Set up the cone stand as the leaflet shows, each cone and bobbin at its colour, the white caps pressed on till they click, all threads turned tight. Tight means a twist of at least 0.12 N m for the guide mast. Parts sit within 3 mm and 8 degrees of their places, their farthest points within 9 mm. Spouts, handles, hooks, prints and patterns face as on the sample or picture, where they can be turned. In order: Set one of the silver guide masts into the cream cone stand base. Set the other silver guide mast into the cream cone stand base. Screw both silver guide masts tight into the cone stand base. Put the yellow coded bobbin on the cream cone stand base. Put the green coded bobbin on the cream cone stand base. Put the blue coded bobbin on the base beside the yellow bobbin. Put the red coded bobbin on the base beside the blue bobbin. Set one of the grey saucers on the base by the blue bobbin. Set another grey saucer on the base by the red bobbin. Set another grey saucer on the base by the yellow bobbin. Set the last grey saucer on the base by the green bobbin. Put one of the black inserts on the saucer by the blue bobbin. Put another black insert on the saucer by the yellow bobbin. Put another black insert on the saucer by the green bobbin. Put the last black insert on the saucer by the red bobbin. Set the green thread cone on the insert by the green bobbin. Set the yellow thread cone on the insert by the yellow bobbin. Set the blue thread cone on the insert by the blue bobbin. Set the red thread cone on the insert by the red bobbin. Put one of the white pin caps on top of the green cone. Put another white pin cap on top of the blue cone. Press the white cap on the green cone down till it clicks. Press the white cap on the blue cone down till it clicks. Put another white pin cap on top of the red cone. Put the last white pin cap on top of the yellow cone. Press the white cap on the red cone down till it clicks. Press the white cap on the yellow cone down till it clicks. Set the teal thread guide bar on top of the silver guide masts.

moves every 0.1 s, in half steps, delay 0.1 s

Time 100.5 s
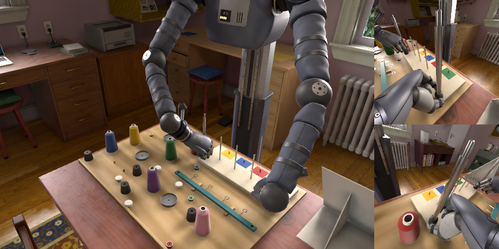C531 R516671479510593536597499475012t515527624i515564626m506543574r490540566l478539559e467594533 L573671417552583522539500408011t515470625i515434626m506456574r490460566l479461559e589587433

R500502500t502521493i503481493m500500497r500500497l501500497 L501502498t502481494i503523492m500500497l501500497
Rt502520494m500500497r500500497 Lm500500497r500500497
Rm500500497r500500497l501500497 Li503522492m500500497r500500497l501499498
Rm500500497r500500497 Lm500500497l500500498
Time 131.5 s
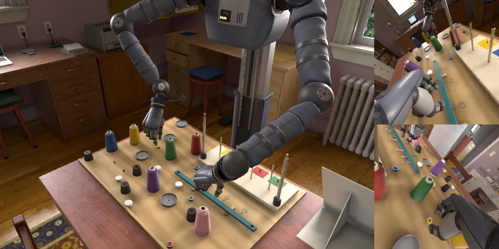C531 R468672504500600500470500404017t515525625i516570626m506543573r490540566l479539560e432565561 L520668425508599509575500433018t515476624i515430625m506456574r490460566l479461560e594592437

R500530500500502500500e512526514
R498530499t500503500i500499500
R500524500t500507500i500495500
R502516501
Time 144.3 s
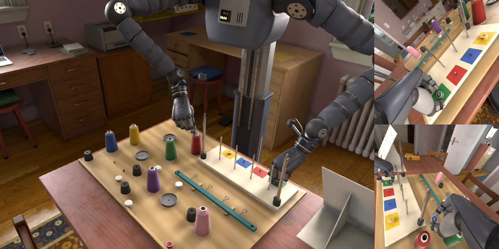C531 R506646488534594495487499401005t515532624i516560625m506545563r490542557l478542552e437547529 L582674444499600500592501538017t515475624i515430625m506457573r490460566l479461559e660572470

R521494590501514498500e481550586
R540520577500516500500e500588584 Lt500499500
R554542564500516500500t501511497i501488496e523616584
R567560547500516500500t501510497i501490496e546630576
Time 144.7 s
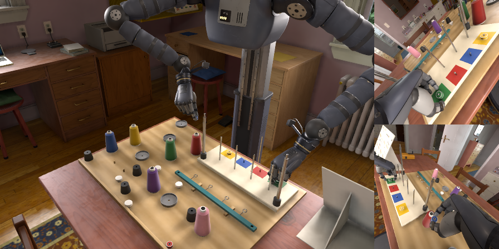C531 R510644506533594491475499403005t515533624i516560626m506545563r490543556l478542551e432559547 L582674444499600500592501538019t515477624i515430625m506457574r490459566l479461560e660573470

R573572528500518500500t501506498i501494498e568630566 Lt500499500
R577570506500518500500i501493498m500499501r500500501l501500501e580620553
R577562487500516500500t501508498i501492498e587604538
R575550464500516500500t501510497i501490497e587584503
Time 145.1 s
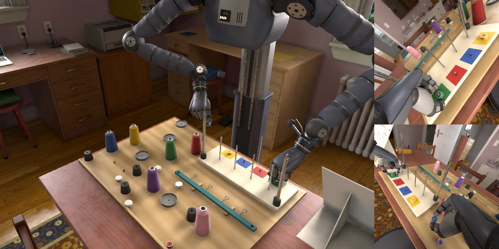C531 R525657513532594487463500407005t515532624i515561625m506545563r490543556l478542551e445586561 L582674444499600500592501538019t515477625i515430625m506457574r490459566l479461560e660573470

R571538444500518500500t502511497i502489496m500501499r500500499e585566467
R564524425500518500500t502512497i502488496l500500499e581550447
R560514411500518500500t501513496i502487496
R556506404498518499500t501514496e586540463
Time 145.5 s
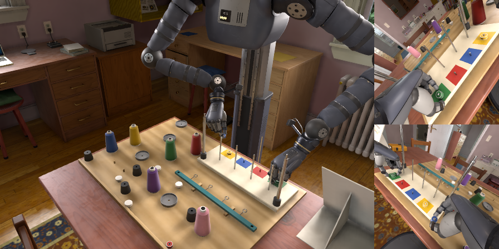C531 R540665502530594484452500413005t516532624i516560625m507545563r490543557l479542552e464601557 L582674444499600500592501538019t515477625i515430625m506457574r490459566l479461560e660573470

R554502403498518499500e598542487
R548504410500514500500e600538501
R541504420500510500500e594528501
R527508443e567516499
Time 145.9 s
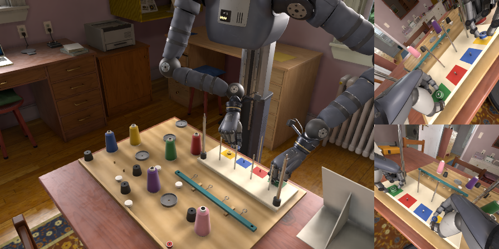C531 R552666481528594480441500419005t515533624i515560626m507545563r490543556l478542551e484609552 L582674444499600500592501538018t515476625i515430625m506457574r490459566l479461560e660573470

R514510467e540508499
R505508485t501511497i502488496
Rt501507499i501492498
Rt501505499i501493498m500499501r500500501l500500501
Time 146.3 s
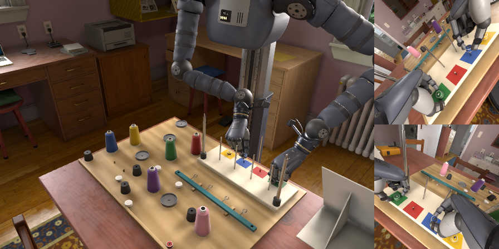C531 R556667473527594479439500421005t515533624i515560626m507545563r490543556l478542551e494612552 L582674444499600500592501538018t515476625i515430625m506457574r490459566l479461560e660573470

Rt501506498m500499502
R500504500r500499502l501499502
R500506500i501494498m500500502e505502506
R500510500e509504511
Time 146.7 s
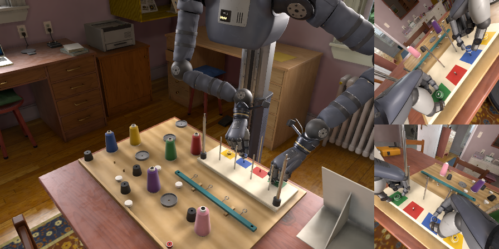C531 R556668473527594479439500420005t515532624i515560626m507544564r490542558l478541552e494612552 L582674444499600500592501538018t515476625i515430625m506457574r490459566l479461560e660573470

R498512499e512504514
R498514499501500498500e511504512
R500516500e508502507
R498518499
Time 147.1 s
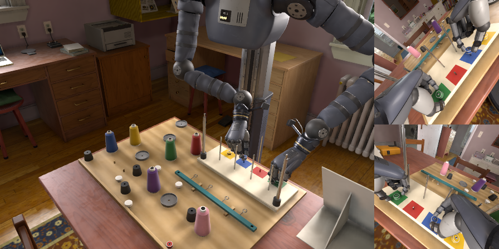C531 R556670473528594479440500420005t515532624i516561625m507544566r490542558l479541553e497613555 L582674444499600500592501538018t515476625i515430625m506457574r490459566l479461560e660573470

R500516500500500500500
R500518500
R500514500
R500510500t501505499i501495499
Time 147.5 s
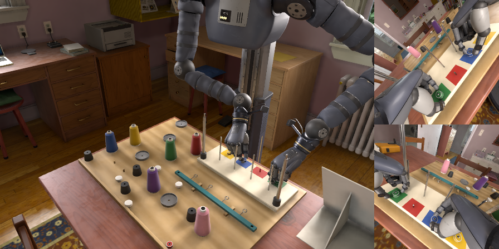C531 R556673473528594480439501420005t515532624i516561625m507544566r490542558l479541553e498613555 L582674444499600500592501538018t515476625i515430625m506457574r490459566l479461560e660572470

R500508500t500502500i500498500
R500508500t500499500i500501500
Rt500498500i500502500
Rt500497500i500504500
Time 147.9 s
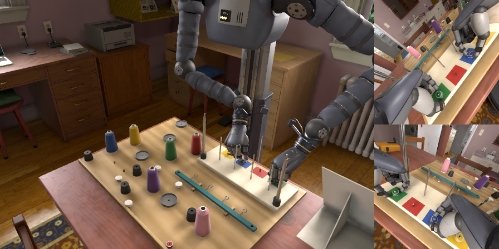C531 R556674472528594480439501420006t515531625i516561626m507544566r490542558l479541553e498613555 L582674444499600500592501538018t515476625i515430625m506457574r490459566l479461560e660572470

Rt500495500i499505500
Rt500491500i499509500m500500502r500499503l500499502
Rt499491500i499509500m500501504r500498503l500499504
Rt499492500i499508500m500499506r500498504
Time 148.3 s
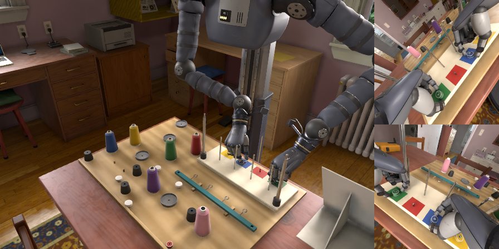C531 R556674472528594480439501420013t516527624i515566625m507544566r490541559l479540554e498613555 L582674444499600500592501538018t515476625i515430625m506457574r490459566l479461560e660573470

R499502502t500499500i500506500r500499503l500500503
R503492505t500502500m500499504 L498490499
R508480509i500502500r500500502l500500502 L498472499
R504470522i500498500r500500502 L500446500500496500500
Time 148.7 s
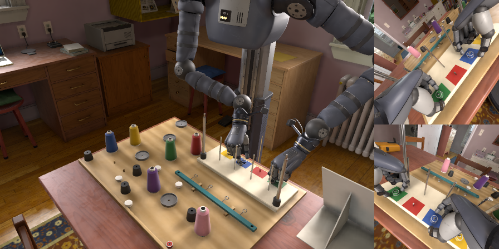C531 R556673473528594480439501420022t515522624i515574625m507543572r490540564l478540558e498613555 L582673444499600500592501539018t515476625i515430625m506457574r490459566l479461560e660572470

R491466537500496500500t500495500i500502500 L500422500502490501500
R465468554499486498500t500486500i500511500r500501501l501499501 L499408502504478501500
R441470566495476494500t500481500i500517500e394480554 L498406501506470502500
R428472572496468493500t500486500i500513500 L494412500505464504500
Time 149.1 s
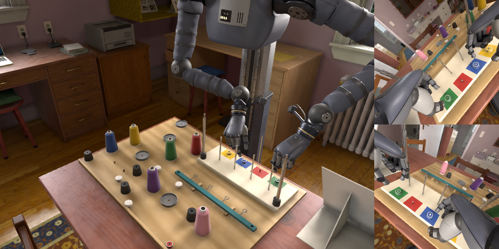C531 R554666480529594481443501418028t515518624i515577625m507543574r490540565l479539559e491612562 L582658444498600501589501546018t515476625i515430625m506457574r490459566l479461560e666563473

R428472574496464493500 L487420496505464504500
R428470572496464493500 L469438486505464504500
R429470571497464491500 L446456478505464504500
R426470566498464491500e383404536 L431476473505464504500
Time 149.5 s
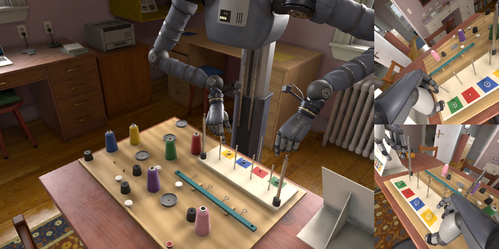C531 R538659496538591486465500406048t515504624i515590625m507543574r490540566l479539560e465602574 L578640443495600504574501567018t515476625i515430625m506457574r490459566l479461560e668563483

R422472558498464491500e380384504 L425490473503464503500
R414472549498464491500e384366484 L423500473503464505500
R407470545500464492500e403360483 L421504472503464505500
R403470538500462492500e424362488 L421508472505464506500
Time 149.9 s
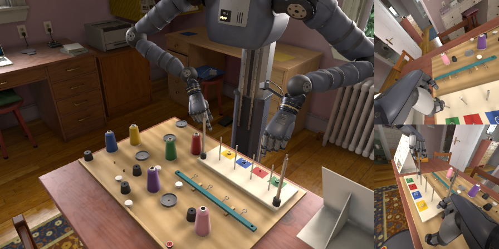C531 R522652509546589495491499400048t515503624i515590625m507543574r490540566l479539560e440579577 L563637437490599505553501585018t515476625i515430625m506457574r490459566l479461560e655585487

R403470530501462490500e445372490 L420508474502462507500
R398472522503462490500 L423510473502462507500
R394474518502462492500e476408503 L424510469502464507500
R397476515502466492500e490440520 L425510465500464506500
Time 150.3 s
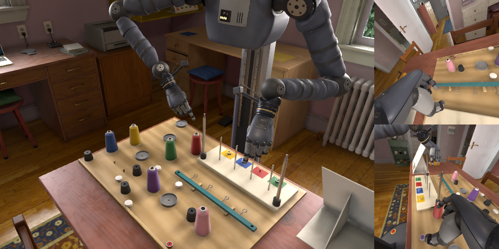C531 R502645517551585509518499402048t515503624i515590625m507543574r490540566l479539560e428553576 L546638431484599504527500596018t515476625i515430625m506457574r490459566l479461560e631605489

R406478516506472495500e498466533 L425510463500464506500e387536493
R426482511503482497500e502484534 L426508461500464506500e402522473
R452490507502492499500e504494528 L430508456500462506500e414510451
R479496502e503498518 L433510451500462506500e424502440
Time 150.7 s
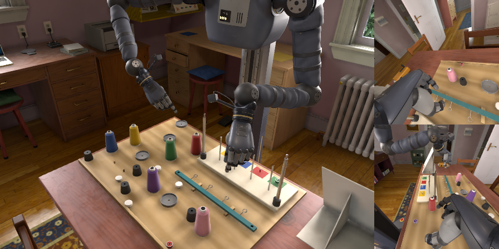C531 R482639520552583520537499407048t515503624i515590625m507543574r490540566l479539560e427545583 L529640423479598500501500600018t515476625i515430625m506457574r490459566l479461560e608613487

R492500500 L436510448500464506500e427494436
L437510446498464508500e428488435
L439510444498462508500e428482435
L440508442498462506500e425474436
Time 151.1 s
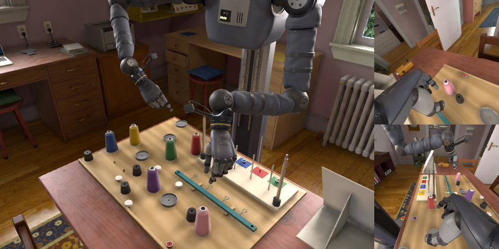C531 R479638520552583521538500408048t515503624i515590625m507543574r490540566l479539560e428545585 L515641411475597493473500596018t515476625i515430625m506457574r490459566l479461560e592612474

L440508442498464506500e423466437
L441508440496464507500e423458437
L441510439496464507500e412454451
L440508436496468505500e402450466
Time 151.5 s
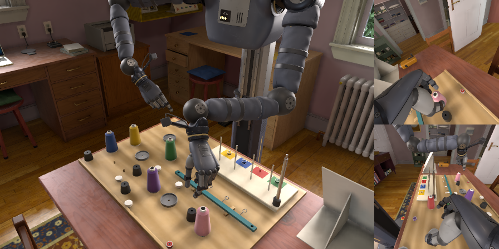C531 R479638521552583521538500408048t515503624i515590625m507543574r490540566l479539560e428545585 L502643398474595484448500585018t515476625i515430625m506457574r490459566l479461560e575605460

L437510437499476504500e397440473
L448508449499484502500e419444478
L469506466
L486506483
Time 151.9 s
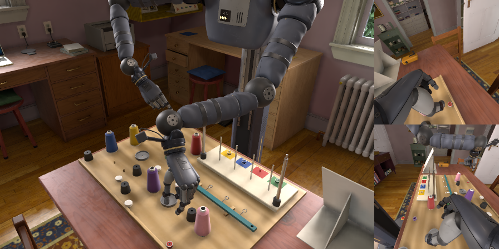C531 R479638520552583521538500408048t515503624i515590625m507543574r490540566l479539560e428545585 L489644385475594477433500574018t515476625i515430625m506457574r490459566l479461560e555593453

hold
hold
hold
hold
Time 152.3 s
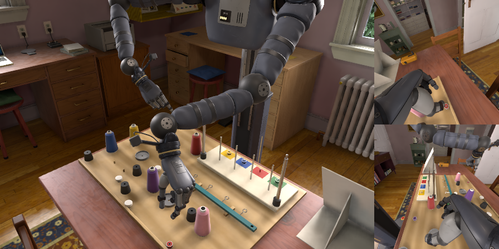C531 R479638520552583521538500408048t515503624i515590625m507543574r490540566l479539560e428545585 L487644383475594477432500574018t515476625i515430625m506457574r490459566l479461560e552590452

R500510500 L501508498
R500522500e500516500 L501522498e500518500
R500536500e499532502 L500536500e500536500
R500548500e499542502 L500550500e500546500
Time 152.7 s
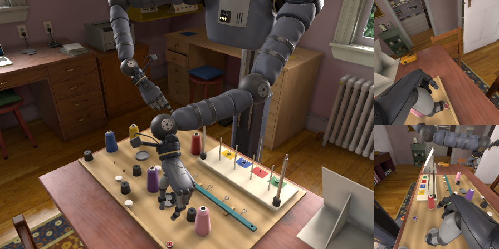C531 R479640520552583521538500408048t515503624i515590625m507543574r490540566l479539560e428546585 L487646383475594477432500574018t515476625i515430625m506457574r490459566l479461560e552591453

R500556500e501548498 L500556500e500544500
R500554500e500546500 L500552500e500542500
R500544500e499540502 L500544500e500542500
R500542500e499538502 L500542500e500542500
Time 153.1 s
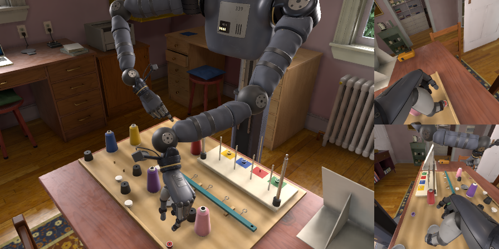C531 R479651520552583521538500408048t515503624i515590625m507543574r490540566l479539560e428557584 L487657383475594477432500574018t515476625i515430625m506457574r490459566l479461560e552601453

R500544500e499538502 L500544500e500542500
R500544500e499538502 L500544500e501542498
R500542500e499538502 L498542499e502542499
R500538500e499536504 L500538500e502544499
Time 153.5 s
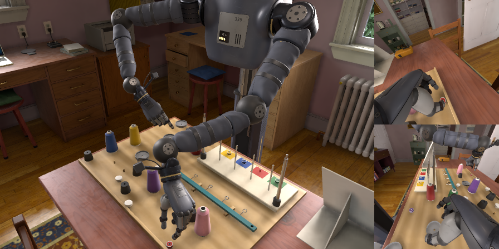C531 R479660520552583521538500408048t515503624i515590625m507543574r490540566l479539560e428566584 L487666383475594477432500574018t515476625i515430625m506457574r490459566l479461560e552610453

R500530500e500528506 L500530500e504542499
R500516500
hold
hold
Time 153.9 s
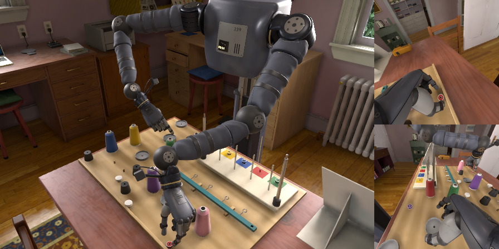C531 R479666520552583521538500407048t515503624i515590625m507543574r490540566l479539560e428572585 L487672383475594477432500574018t515476625i515430625m506457574r490459566l479461560e552618453

hold
L500504500
hold
Re504508514
Re510520524
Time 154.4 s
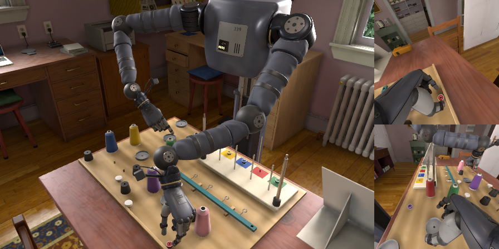C531 R479666520552583521538500408048t515503624i515590625m507543574r490540566l479539560e428572585 L487672383475594477432500574018t515476625i515430625m506457574r490459566l479461560e552617453

Re512524529
Re512522529
Re513522527
Re513522525
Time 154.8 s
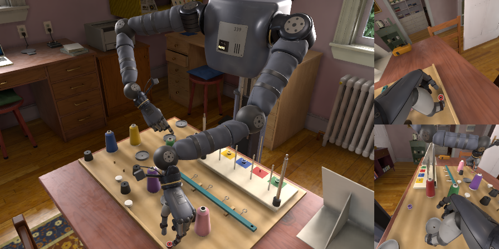C531 R479666520552583521538500408048t515503624i515590625m507543574r490540566l479539560e430577590 L487672383475594477432500574018t515476625i515430625m506457574r490459566l479461560e552618453

Re514522523
Re516524524
Re516524524
Re516524522
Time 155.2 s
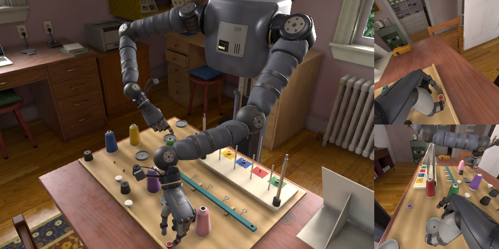C531 R479666520552583521538500408048t515503624i515590625m507543574r490540566l479539560e433582595 L487672383475594477432500574018t515476625i515430625m506457574r490459566l479461560e552618453

Re517524520
Re519524520
Re520526518
Re520526518
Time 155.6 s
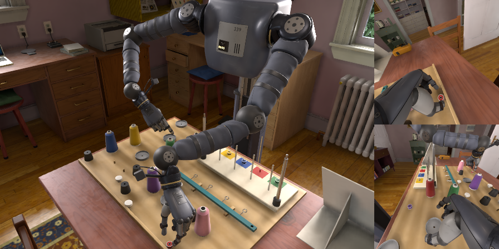C531 R479666520552583521538500408048t515503624i515590625m507543574r490540566l479539560e437588599 L487672383475594477432500574018t515476625i515430625m506457574r490459566l479461560e552618453

Re522528517
Re524530518
Re525530516
Re523528513
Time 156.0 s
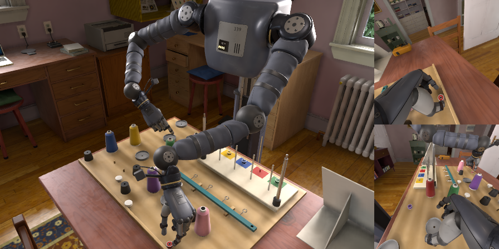C531 R479666520552583521538500407048t515503624i515590625m507543574r490540566l479539560e442594603 L487672383475594477432500574018t515476625i515430625m506457574r490459566l479461560e552618453

hold
hold
hold
L501516498
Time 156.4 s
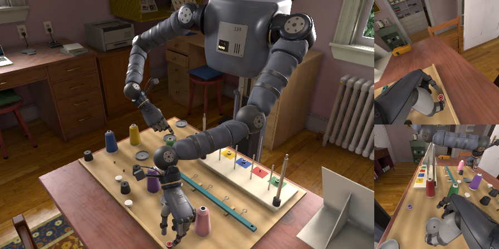C531 R479666520552583521538500407048t515503624i515590625m507543574r490540566l479539560e445598605 L487672383475594477432500574018t515476625i515430625m506457574r490459566l479461560e552618453

L501528498
L500532500
L500528500t500495500i500503500
L498520499i500504500
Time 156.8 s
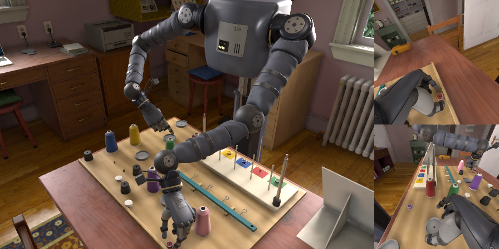C531 R479666520552583521538500408048t515503624i515590625m507543574r490540566l479539560e445598604 L488676382475594477432500574018t515476625i515430625m506457574r490459566l479461560e551617453

L498512499t500495500i500504500
Lt500495500i500504500e503496490
L500506500t500495500i500504500
Lt500495500i500504500
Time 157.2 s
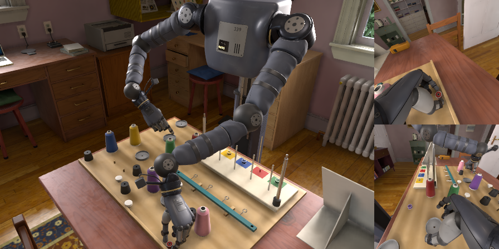C531 R479666521552583521538500408048t515503624i515590625m507543574r490540566l479539560e445598604 L487678383475594477433500574011t515471625i515434625m506457574r490459566l479461560e550616452

Lt500495500i500504500
Lt500494499i500505500
Lt500496498i500503499
Lt501491497i501507498m500500498r500500499l500500499
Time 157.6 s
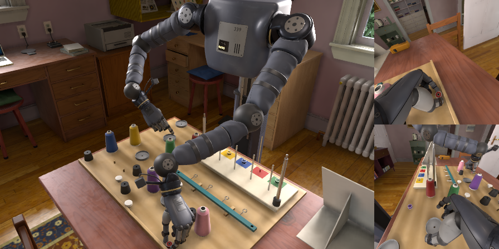C531 R479666521552583521538500408048t515503624i515590625m507543574r490540566l479539560e445598605 L487678383474594477432499574006t515468625i515437626m506457574r490459566l479461560e550616452

Lt501487496i502511496m500500497r500500497l501500497
R501502502 L502504499498500499500t501486496i502512496m500500497
R505504510500498500500 L502492499m500500497r500500497l501499497
R510506522500496500500 L502474499m500500497r500500497l501500498
